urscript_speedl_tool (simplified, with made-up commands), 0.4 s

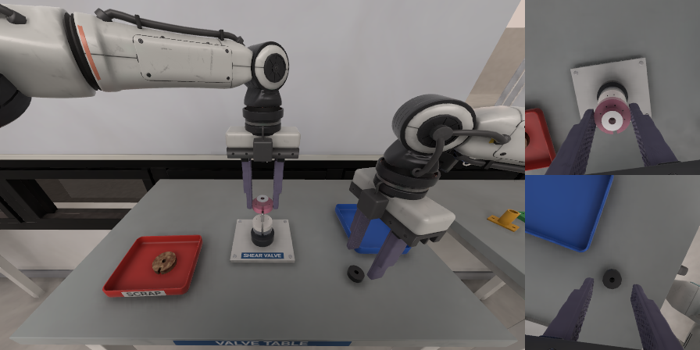R 199 313 213, 0 100 0, 20 0 -98, 52. L 0 255 310, 0 100 -1, 100 0 -1, 47. Base. Camera 384, 0 51 86, 100 0 0

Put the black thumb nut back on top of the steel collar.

right: speedl(in_tool([0.000, 0.001, 0.000, -0.01, -0.01, -1.07]), a=5)
right: rq_move(152)
left: speedl(in_tool([0.000, 0.000, 0.000, 0.00, 0.00, 0.00]), a=5)
left: rq_move(182)
set_base([0.000, 0.000, 0.000])
